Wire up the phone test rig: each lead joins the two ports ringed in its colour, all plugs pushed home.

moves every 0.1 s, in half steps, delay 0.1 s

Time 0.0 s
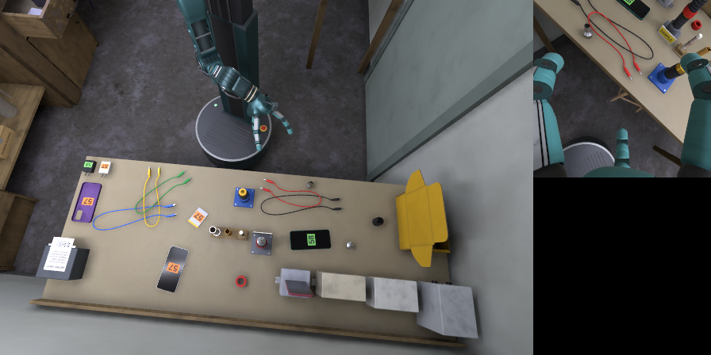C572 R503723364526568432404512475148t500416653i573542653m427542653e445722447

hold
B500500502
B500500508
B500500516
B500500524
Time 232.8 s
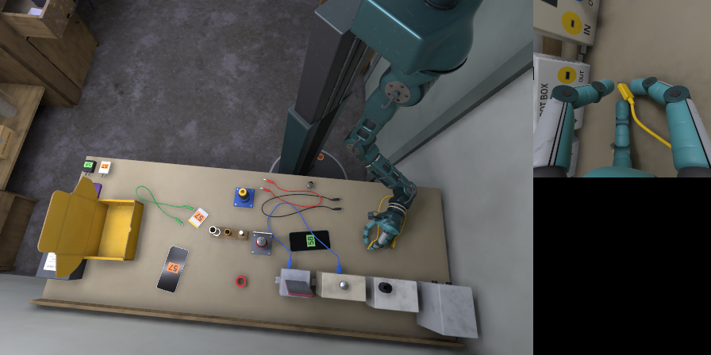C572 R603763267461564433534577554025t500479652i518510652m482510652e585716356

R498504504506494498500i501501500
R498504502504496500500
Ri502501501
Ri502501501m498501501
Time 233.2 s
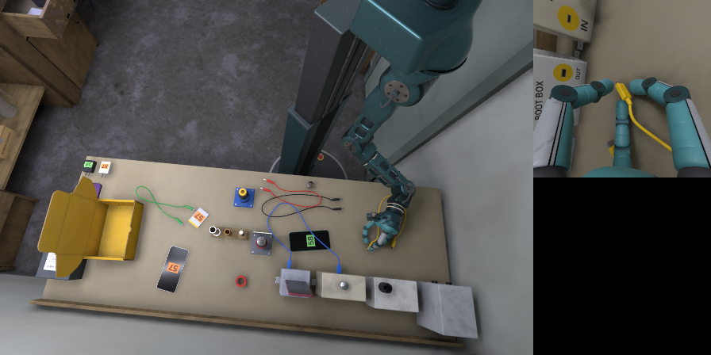C572 R602763267465567434532575558024t500479652i517510652m483510652e583716357

Ri503501501
Rt500502500i500500501m501500501
Rt500508500i494497501m506497501
R500506500t500502500i499500500m501499500
R500506500t500505498i494497497m506497497
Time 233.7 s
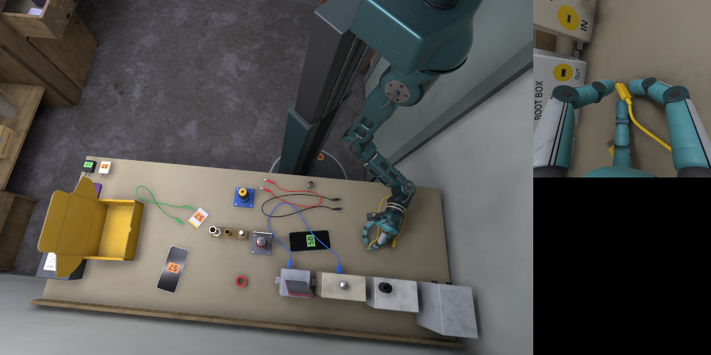C572 R602763267464567435532575558020t500482652i516509652m484509653e583716358

Rt500507497i492495496m509495496
hold
hold
Rt500502499
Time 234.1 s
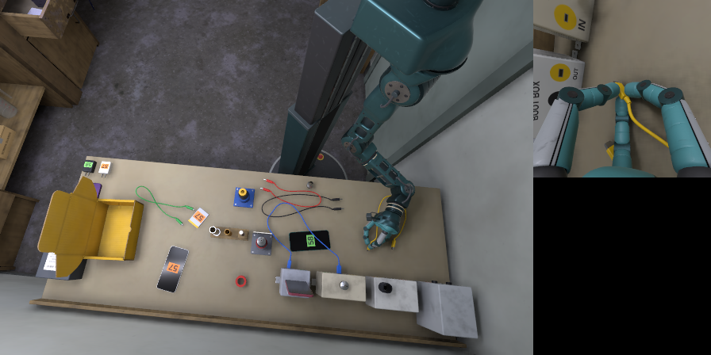C572 R602764267464567435532574559008t500488650i511506650m490506651e583716357

Ri494497497m505497497
hold
hold
hold
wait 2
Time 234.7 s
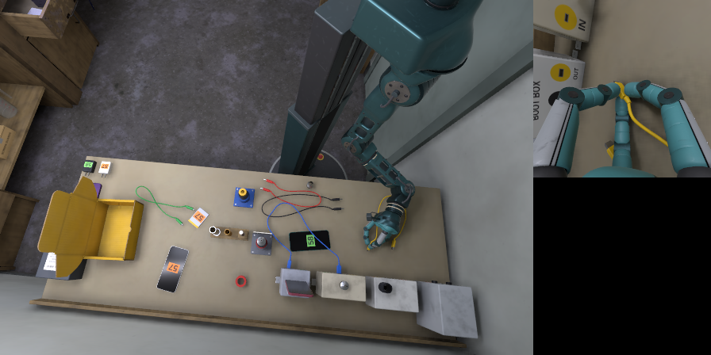C572 R602764267464567435532574559007t500488650i511506651m490506651e583716357

R500502500
hold
R500500500
R500494500
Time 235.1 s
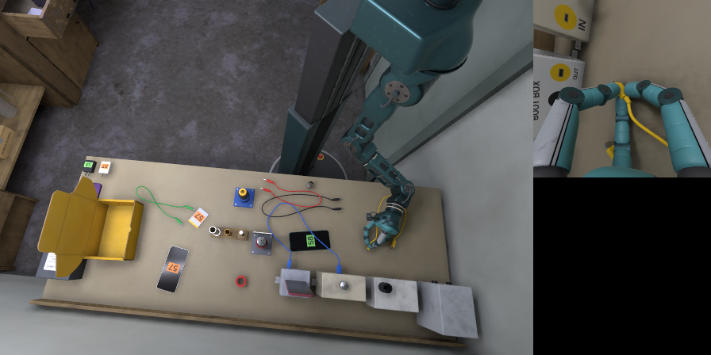C572 R602764267464567435532575559007t500488650i511506651m490506651e583716357

R500486500
R500478500m506497497
R500474500i494497497m506497497
R500474500i494497497m506497497
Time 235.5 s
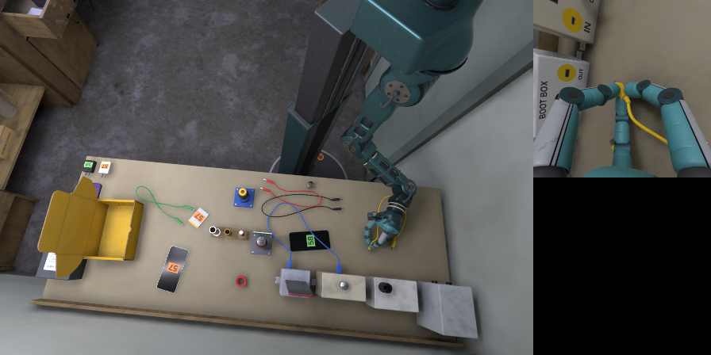C572 R602761267464567435532574559007t500488650i511506651m490506651e582716358

R500478500i494497497m506497497
R500488500i494497497m506497497
R500496500t500501500i494497497m506497497
Ri494497497m506498497
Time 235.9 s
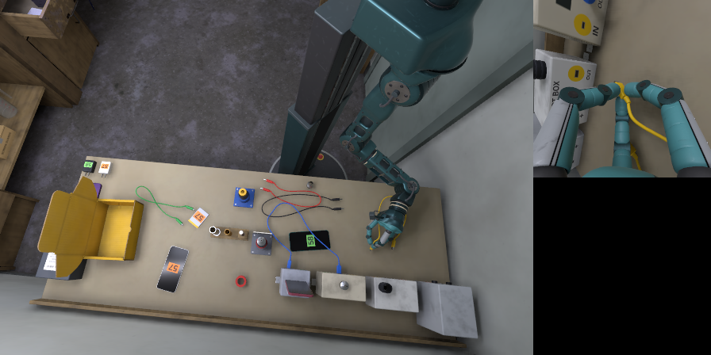C572 R602757267464567435532574559007t500488650i511506651m490506651e581716359

Ri494497497m506498497
Rt500503499i492496496m508496496
R498498498500498504500t500508496i486493492m514493492
R494496496502496508500t500510495i484492490m516492490
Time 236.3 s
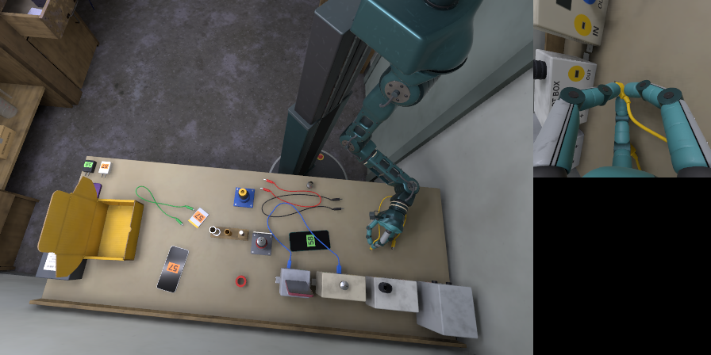C572 R602757267464567435532575559007t500489651i510506650m490506651e581716359

R490496496504494514500i484492490m516492490
R486494494505492520500t500508496i484492490m516492490
R484492495507488528500i484492490m516492490
R484492495509488532500i484492490m516492490
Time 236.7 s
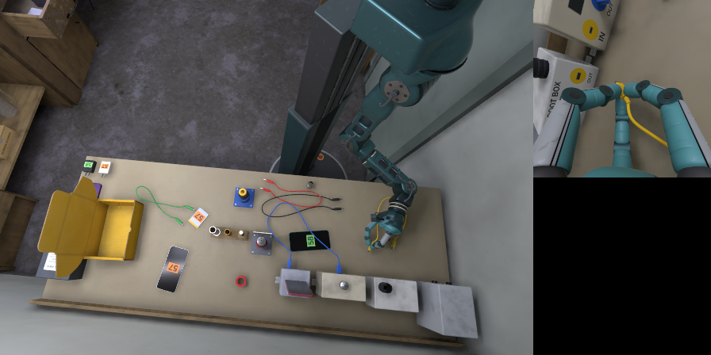C572 R600756266460564435519576562005t500490650i510506650m491505651e581716360

R484492495507488532500i484492490m516492490
R486492494507486532500i484492490m516492490
R488492494507486532500t500507496i484492490m516492489
R488494494507486532500i484492490m516492489
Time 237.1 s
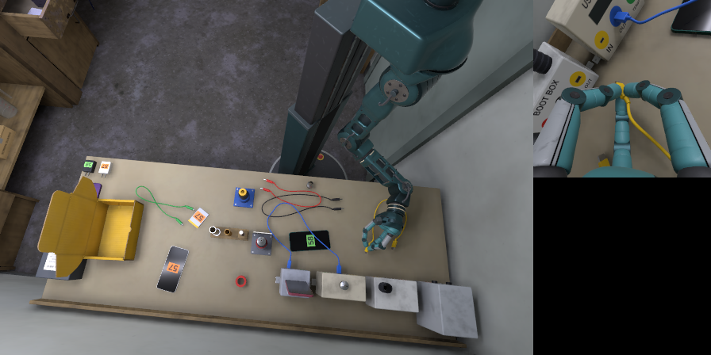C572 R596754265451557434494573568005t500490650i510506650m491505651e580716361

R486496496509486532500i484492490m516492490
R488494496509486532500i484492490m516493490
R490494494507486532500i484493490m516493490
R488494494507486534500i484493490m516493490
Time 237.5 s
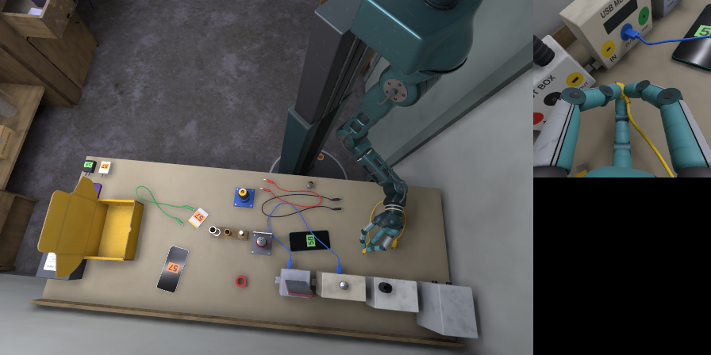C572 R594752264445549432471565570005t500490650i510506650m491505650e578715363

R488496496509486532500i483493490m516493490
R488496496509486532500i483493490m516493490
R488494496507486532500i483493490m516493490
R488494496507486532500i483493490m517493490
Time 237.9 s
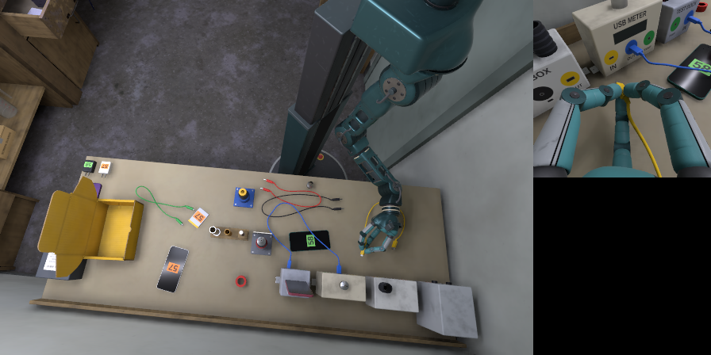C572 R591751263442539429449551569005t500490650i510506650m491505650e577715365

R486496496509486532500i483493490m517493490
R486496494509486532500i483493490m517493490
R486494494507486532500i483493490m517493490
R486494494507488534500i483493489m517493489
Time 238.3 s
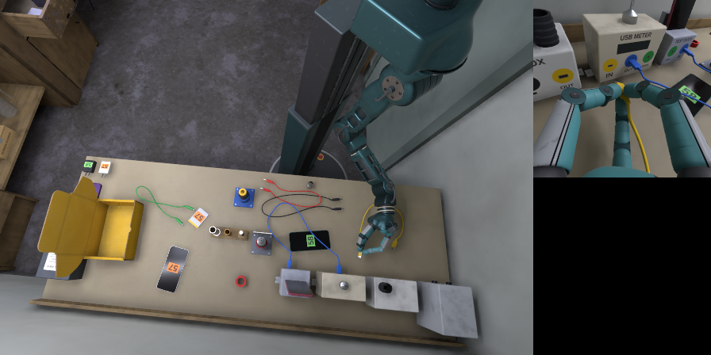C572 R588750262441529424432532566005t500490650i510506650m491505650e576715368

R484498495509488534500i483493489m517493489
R484498493509486532500i483493489m517493489
R484498489507486532500i483494490m517494489
R484504487507486530500i483494490m517494489
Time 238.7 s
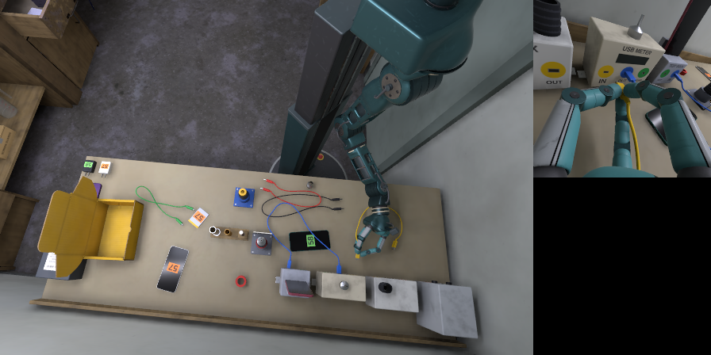C572 R584749260443519420420510559005t500490650i510506650m491505650e577714371

R485516484507490524500i483494490m517494490
R489528480505494518500i483494490m517494490
R495530480502496510500i483494490m517494490
R497526484i483494490m517494490
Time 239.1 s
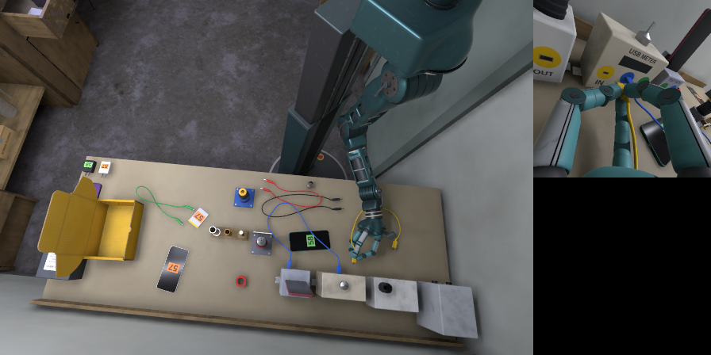C572 R582752256446513417416494554005t500490650i510506650m491505650e580715370

R498514492i483494490m517494490
R500504498i483494490m517494490
Ri483494490m517494490
Ri483494490m517494490
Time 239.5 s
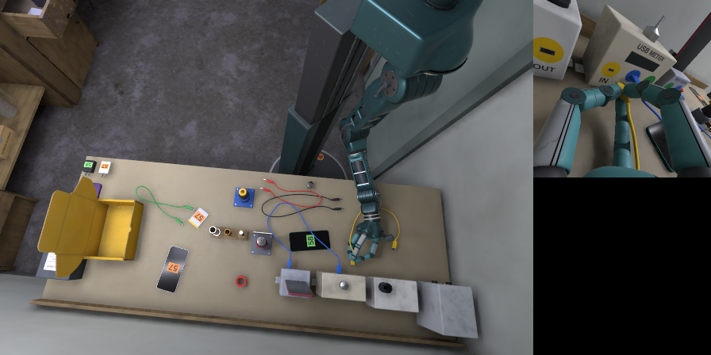C572 R582755255446513417416494554005t500490650i510506650m491505650e581715368

Rt500506497i484495491m516495491
Rt500505498i485496492m515496492
Rt500504498i486496492m514496492
Rt500504498i486496493m514496493
Rt500503498i487497493m513497493
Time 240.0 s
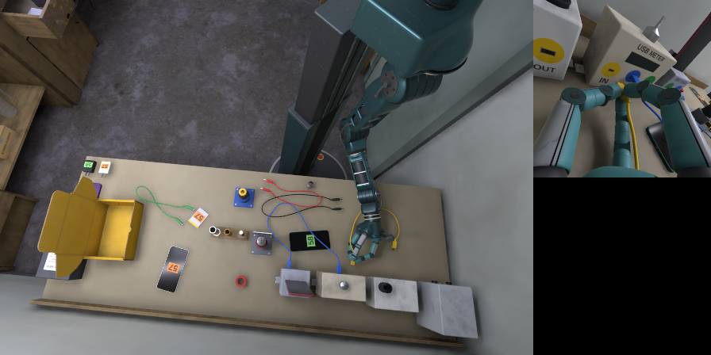C572 R582755255446513417416494554005t500490650i510506650m491505650e581715367

Ri486497493m513497493
Ri486496492m514496492
Ri487497493m514496493
Rt500503499i487497493m513496493
R502500500i487497493m513497493 B500500499
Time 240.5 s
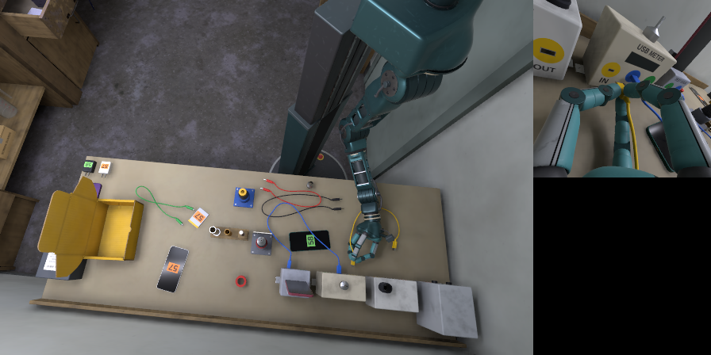C572 R582755255446513417416494554006t500489650i510506650m490506650e581715368

Ri487497493m513497493 B500500497
R502500500i487497493m513497493 B500500495
R502500502500498500500i487497493m513497493 B500500494
R504500502i487497493m514497493 B501500494
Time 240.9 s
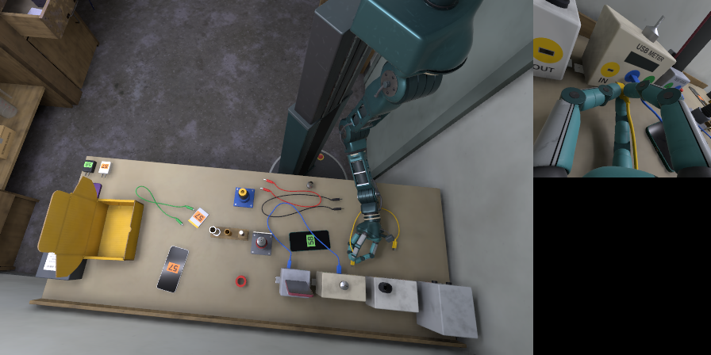C572 R581755255445513417416494554006t500489651i510506650m490506650e581715367

R508500502500498500500i487497493m514497493 B501500493
R510500502i487497493m514497493 B501500491
R510500502500498500500i487497493m514497493 B500500490
R512500502500496500500t500502499i487497493m514497493 B500500490
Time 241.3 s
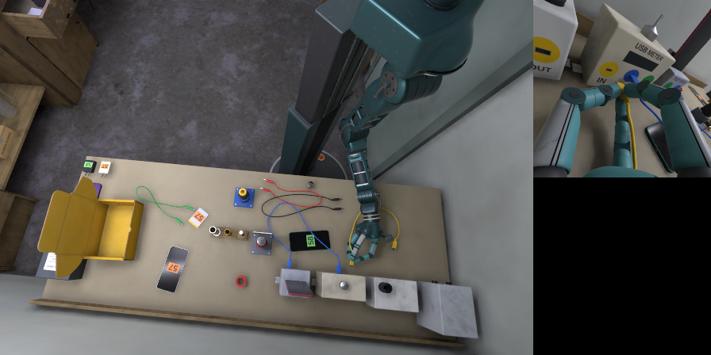C572 R581755254445513418417494555006t500489651i510506650m490506650e581715367

R514500504500496500500i487497493m514497493 B501500489
R514500504500496500500i487497493m514497493 B501500487
R516500501500496500500i487497493m514497493 B501500486
R518500501500494500500i487497493m514497493 B501500486
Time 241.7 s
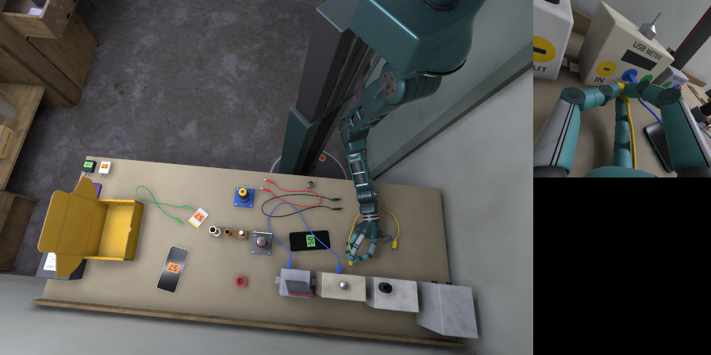C572 R580755255444513418417494556006t500489651i510506650m490506650e580715367

R520500503500494500500i487497493m514497493 B501500485
R522500505500494500500i486497493m514497493 B501500484
R522498505500494500500i486497493m514497493 B501500483
R522500503500494500500i486497493m514497493 B501500482
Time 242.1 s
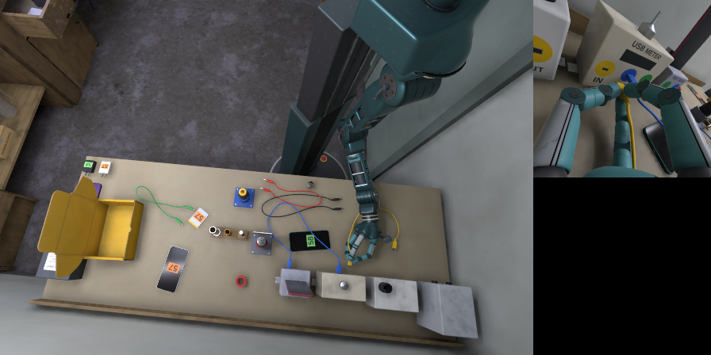C572 R579755254444513418417494556006t500489651i510506650m490506650e579715367

R526500503500494500500t500507497i490494495m511494494 B501500481
R526500503500492500500 B501500481
R528500505500492500500 B501500480
R528500505500492500500i489494494 B501500479
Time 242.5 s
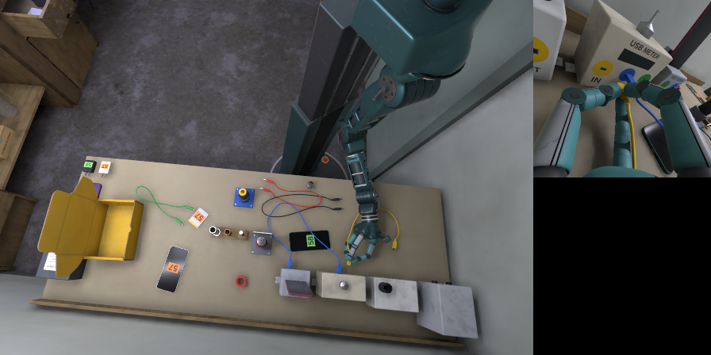C572 R578755254443513419418494556005t500490650i510506651m490506651e578715366

R530498505500492500500 B502500478
R532500505500492500500 B502500478
R532500503500492500500 B501500478
R532500503500490500500 B501500477
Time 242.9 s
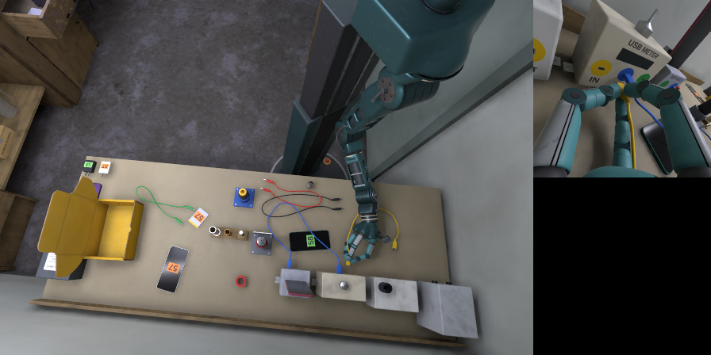C572 R578755254443513419418494557005t500490650i510506651m490506651e577715366

R532498507500490500500 B501500476
R534500507500490500500 B502500476
R536500505500490500500 B502500476
R536500505500490500500 B502500476
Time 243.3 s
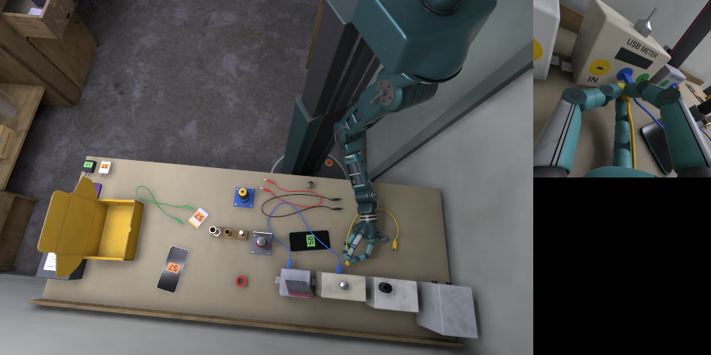C572 R577755255443513419418494557005t500490650i510506651m490506651e575715365

R536500505500490500500 B501500475
R536500505500490500500 B501500475
R536498505500490500500 B501500475
R536498505500490500500 B502500475
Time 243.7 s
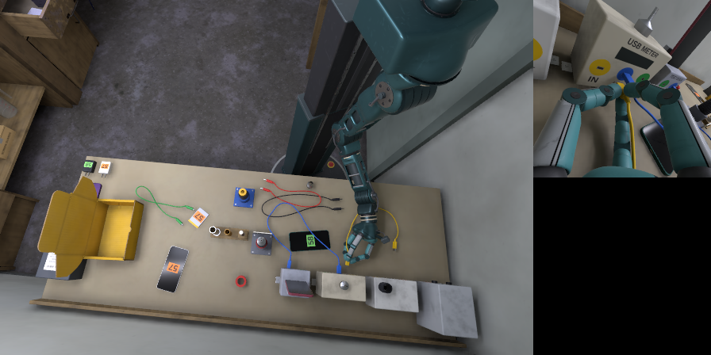C572 R577755254443513419418494557005t500490650i510506651m490506651e574714365

R538500505500490500500 B502500474
R538502505500490500500 B502500474
R538502505500490500500 B501500475
R538500507500490500500 B501500475
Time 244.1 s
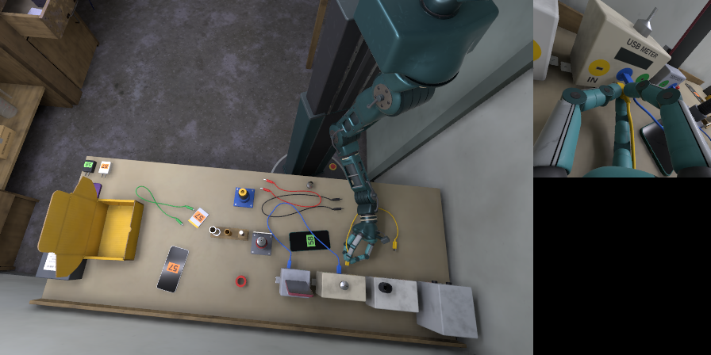C572 R577755254442513419418494557005t500490650i510506651m490506651e572714363

R538498507500490500500 B502500475
R538498505500490500500 B502500475
R538500503500490500500 B502500475
R538500505500490500500 B501500475
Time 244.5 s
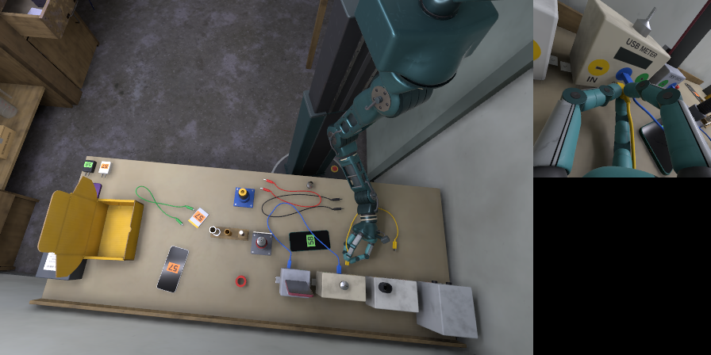C572 R577755254442513419418494557005t500490650i510506651m490506651e569714362

R536500505500490500500 B501500476
R536500507500490500500 B501500477
R536500507500490500500 B502500477
R536500505500490500500 B502500477
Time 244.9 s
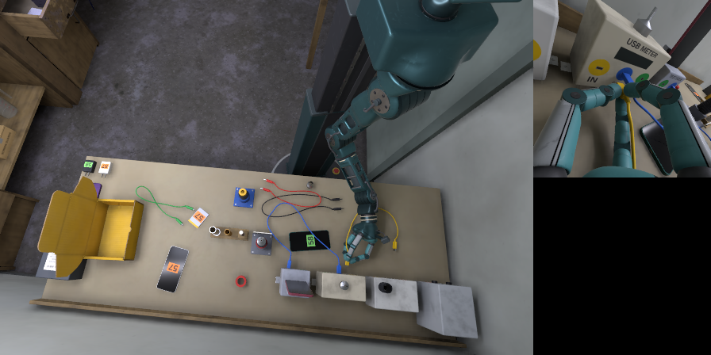C572 R577755255442513419418494557005t500490650i510506651m490506651e567714361

R534500503500490500500 B501500477
R534500503500490500500 B501500478
R534498505500492500500 B501500479
R532500505500492500500 B502500480
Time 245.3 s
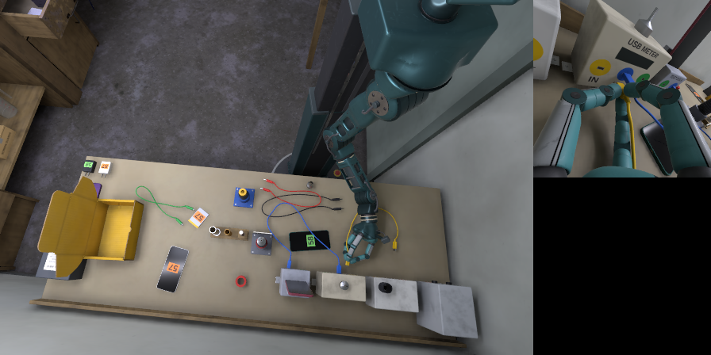C572 R577755254443513419418494557005t500490650i510506651m490506651e566714360

R532500503500492500500 B501500480
R530500503500492500500 B501500481
R530500503500492500500 B501500482
R528500505500492500500 B501500483
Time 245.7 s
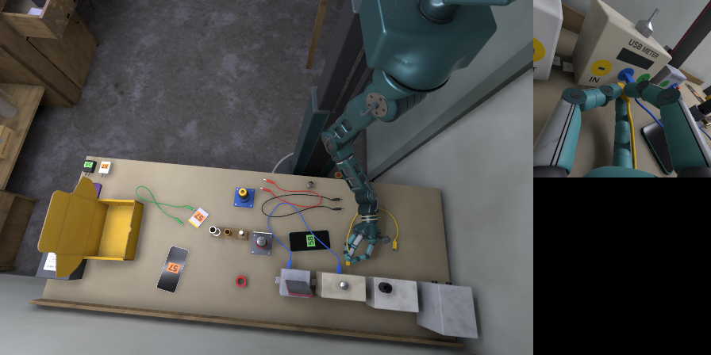C572 R578755254443513419418494557005t500490650i510506651m490506651e564714359

R528500505500492500500 B501500483
R526500503500492500500 B501500484
R524500503500492500500 B501500485
R524500503500494500500 B501500487
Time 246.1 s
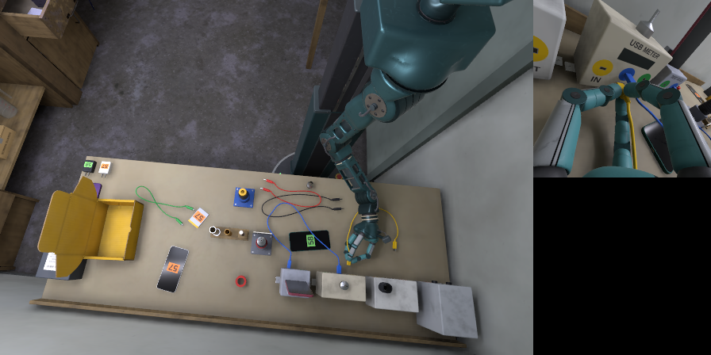C572 R578755255443513419418494556005t500490650i510506651m490506651e563714358

R522498503500494500500 B501500487
R522500501500494500500 B501500488
R518500503500496500500 B501500489
R518500503500496500500 B501500490
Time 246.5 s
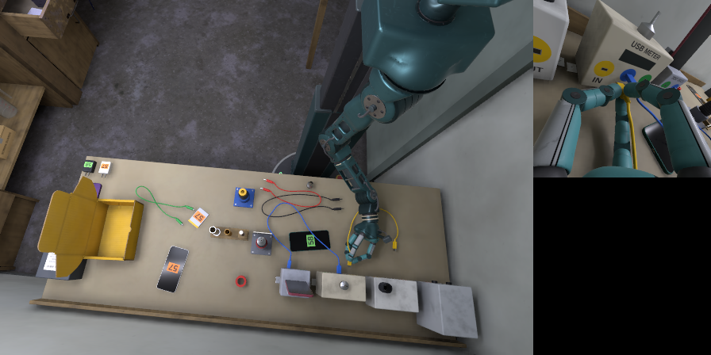C572 R579755254444513418417494556005t500490650i510506651m490506651e562714357

R516500501500496500500 B500500491
R514500502500496500500 B500500492
R514500502500496500500 B500500494
R512500502500496500500 B501500495
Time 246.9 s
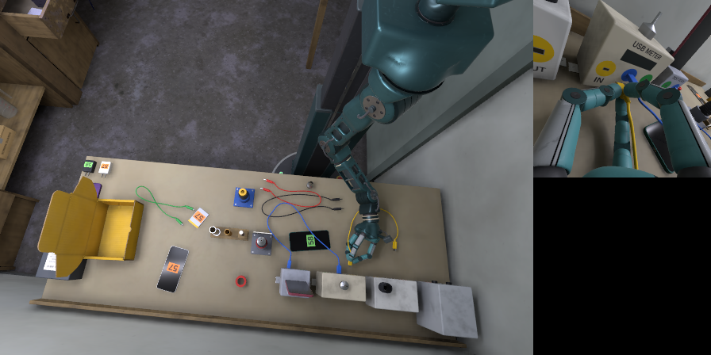C572 R579755254444513418417494556005t500490650i510506651m490506651e561715357

R510500502 B500500496
R508500502500498500500 B500500496
R506500500500498500500
R506500500
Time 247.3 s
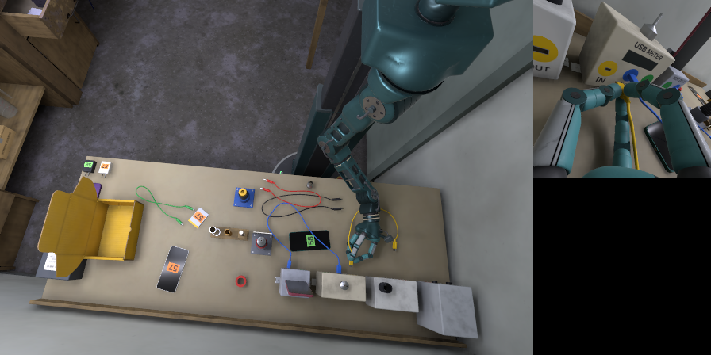C572 R580755255445513418417494555005t500490650i510506651m490506651e561715356

R504500500500498500500
R504500500
hold
hold
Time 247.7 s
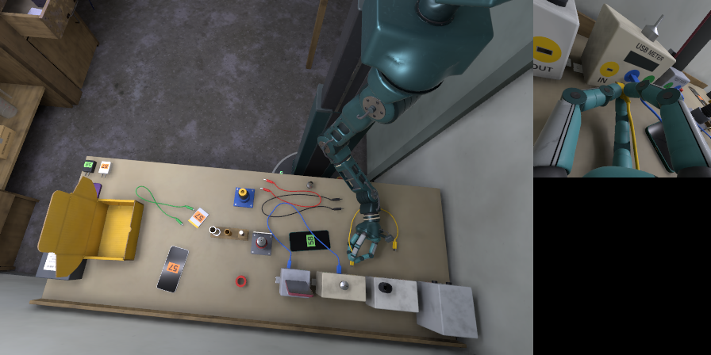C572 R581755255445513417416494554005t500490650i510506651m490506651e561715356

hold
R500500494496498500500t500508496i486492492m514492492
R500502488494496500500t500512493i482490488m518490488
R499502480490492498500i481489488m519489488
